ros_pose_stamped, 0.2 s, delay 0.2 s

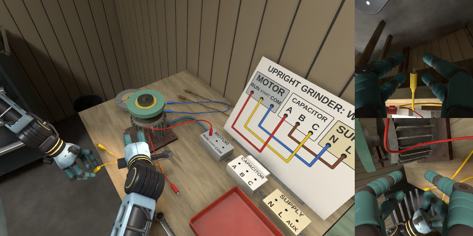R 412 84 915, 33 82 -47, -26 -40 -88, 32, tips 19 -24 131, 19 24 131, -19 24 131, -19 -24 131. L 274 202 768, 33 -36 -87, 65 76 -6, 26, tips 19 21 131, 19 -21 131, -19 -21 131, -19 21 131. Base. Camera 247 -320 1453, 45 53 -72, 75 -66 -2
right_pose: {position: {x: 0.4120, y: 0.0835, z: 0.9145}, orientation: {x: -0.834, y: 0.200, z: -0.075, w: 0.509}}
right_gripper: {position: 0.0316}
right_thumb: {thumb_x: 0.0186, thumb_y: -0.0241, thumb_z: 0.1311}
right_index: {index_x: 0.0186, index_y: 0.0236, index_z: 0.1313}
right_middle: {middle_x: -0.0186, middle_y: 0.0236, middle_z: 0.1315}
right_ring: {ring_x: -0.0186, ring_y: -0.0239, ring_z: 0.1314}
left_pose: {position: {x: 0.2736, y: 0.2016, z: 0.7682}, orientation: {x: 0.331, y: 0.909, z: -0.114, w: 0.225}}
left_gripper: {position: 0.0258}
left_thumb: {thumb_x: 0.0185, thumb_y: 0.0211, thumb_z: 0.1311}
left_index: {index_x: 0.0186, index_y: -0.0210, index_z: 0.1309}
left_middle: {middle_x: -0.0186, middle_y: -0.0210, middle_z: 0.1313}
left_ring: {ring_x: -0.0186, ring_y: 0.0209, ring_z: 0.1312}
base: {forward: 0.0000, left: 0.0000, turn_left: 0.000}

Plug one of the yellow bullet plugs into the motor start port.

right_pose: {position: {x: 0.4121, y: 0.0836, z: 0.9147}, orientation: {x: -0.834, y: 0.200, z: -0.075, w: 0.509}}
right_index: {index_x: 0.0186, index_y: 0.0237, index_z: 0.1317}
left_pose: {position: {x: 0.2757, y: 0.1996, z: 0.7651}, orientation: {x: 0.330, y: 0.910, z: -0.114, w: 0.224}}
left_gripper: {position: 0.0260}
left_thumb: {thumb_x: 0.0185, thumb_y: 0.0213, thumb_z: 0.1314}
left_index: {index_x: 0.0186, index_y: -0.0217, index_z: 0.1316}
left_middle: {middle_x: -0.0186, middle_y: -0.0217, middle_z: 0.1314}
left_ring: {ring_x: -0.0186, ring_y: 0.0216, ring_z: 0.1314}
base: {forward: 0.0002, left: 0.0000, turn_left: 0.000}
